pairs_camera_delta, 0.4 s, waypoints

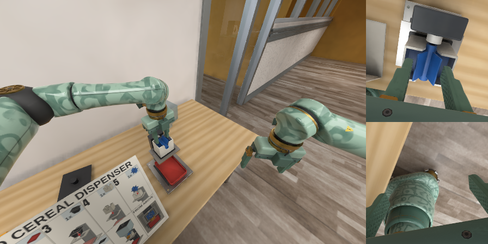R 267 150 413, 0 75 66, 99 10 -11, 110. L -89 64 507, 0 75 66, 75 -44 50, 40. Base. Camera 608, 0 -75 -66

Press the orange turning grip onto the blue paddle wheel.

R: position x=+0 y=+0 z=+0 | L: position x=-71 y=-8 z=-34 rotation rx=+2.4 ry=+11.5 rz=+12.0 grip=+24 | base forward=+0 left=+0 turn_left=+0.0
